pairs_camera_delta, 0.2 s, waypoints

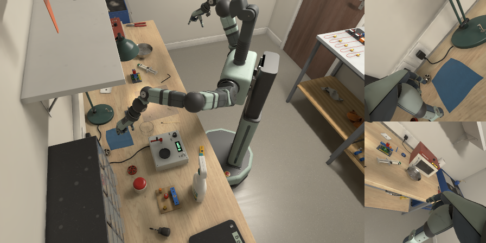R 92 -668 1645, -2 62 79, -95 -26 18, 61, tips 13 -11 103, 13 89 104, 5 37 62, -9 34 55. L -294 50 1239, -1 61 79, 93 -30 24, 42, tips 13 -2 105, 13 -77 105, 5 -37 62, -9 -34 56. Base. Camera 1115, 2 -62 -79

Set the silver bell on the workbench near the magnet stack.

R: position x=+0 y=+0 z=+1 grip=+1 thumb thumb_x=+0 thumb_y=+0 thumb_z=+0 index index_x=+0 index_y=+0 index_z=+0 middle middle_x=+0 middle_y=+0 middle_z=+0 ring ring_x=+0 ring_y=+0 ring_z=+0 | L: position x=-74 y=+63 z=-3 rotation rx=+0.0 ry=-1.9 rz=-1.7 thumb thumb_x=+0 thumb_y=+0 thumb_z=+0 index index_x=+0 index_y=+0 index_z=+0 middle middle_x=+0 middle_y=+0 middle_z=-1 ring ring_x=+0 ring_y=+0 ring_z=+0 | base forward=+0 left=+0 turn_left=+0.0
